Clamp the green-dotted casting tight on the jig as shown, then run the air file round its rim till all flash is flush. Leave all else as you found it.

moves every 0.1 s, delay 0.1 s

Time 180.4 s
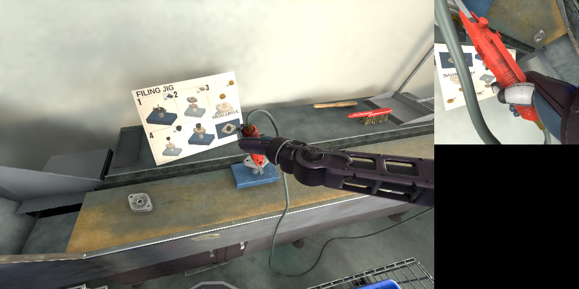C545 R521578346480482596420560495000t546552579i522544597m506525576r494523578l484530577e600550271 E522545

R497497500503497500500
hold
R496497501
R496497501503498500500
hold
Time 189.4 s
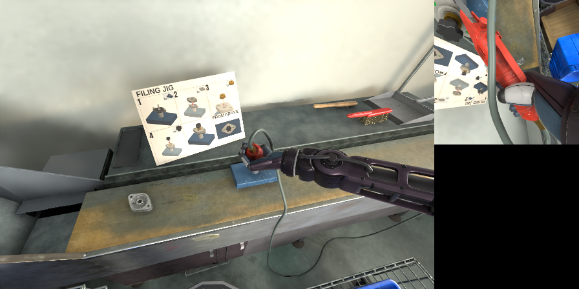C545 R518583334441478577439575474000t546552578i522544597m506525576r494523578l484530577e605554264 E522545

R497497501
hold
R497497501
R497497501
hold
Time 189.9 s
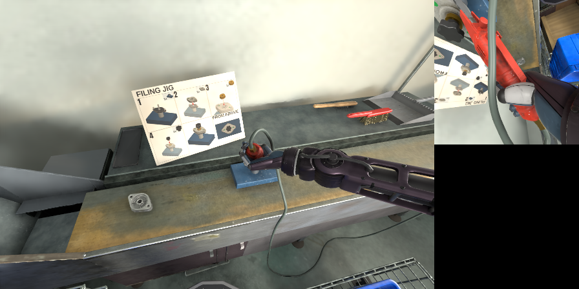C545 R518583334441478577439575474000t546552578i522544597m506525576r494523578l484530577e605554264 E522545

R497497501
hold
R497497501
hold
hold
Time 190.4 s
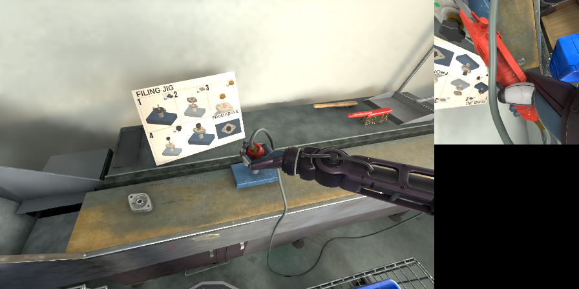C545 R518583334441478577439575474000t546552578i522544597m506525576r494523578l484530577e605554263 E522545

hold
hold
hold
hold
hold
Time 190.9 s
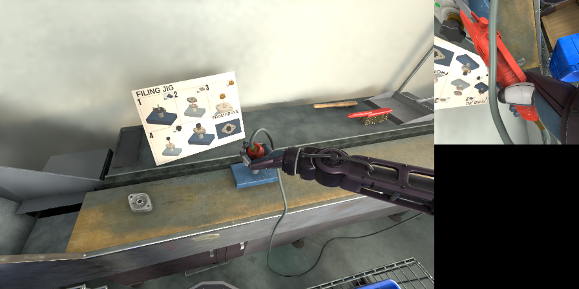C545 R518583334441478577439575474000t546552578i522544597m506525576r494523578l484530577e605554263 E522545

hold
hold
hold
R497498500502497501500
hold
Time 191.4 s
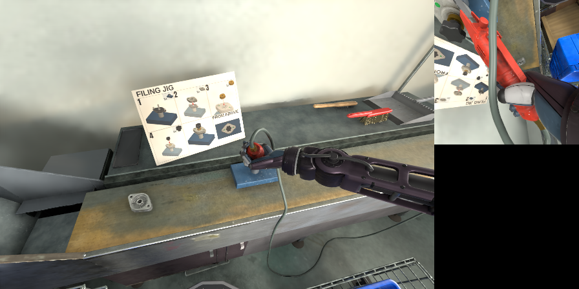C545 R518583334441478577439575474000t546552578i522544597m506525576r494523578l484530577e605555263 E522545

R497497501502497501500
R497497501502497501500
R498498501502496500500
hold
R497497501
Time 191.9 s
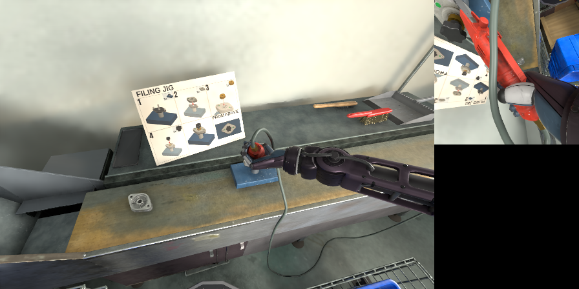C545 R519583335439479576440575473000t546552578i522544597m506525576r494523578l483530577e605555263 E522545

hold
R496497501
hold
R497497501
hold
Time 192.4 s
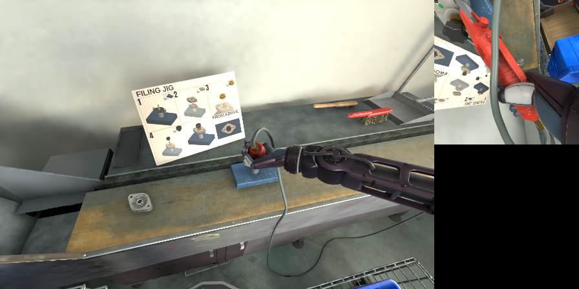C545 R519583335439479576440575473000t546552578i522544597m506525576r494523578l483530577e605555263 E522545

hold
hold
R497498501
hold
hold
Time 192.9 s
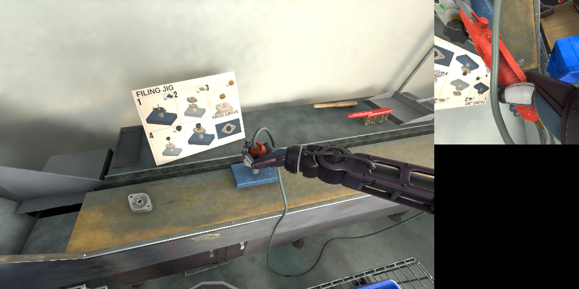C545 R520583335439479576440575473000t546552578i522544597m506525576r494523578l483530577e605555263 E522545

R497497501
hold
hold
R497497501
hold
